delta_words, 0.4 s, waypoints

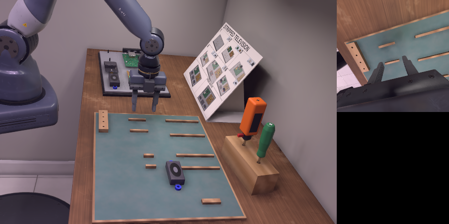R -1 549 1002, 0 100 1, 98 0 19, 54. Base. Camera 635, 7 48 87, 99 -14 0

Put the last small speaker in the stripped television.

R right 64 down 4 near 136 tipnear 1 B500500500
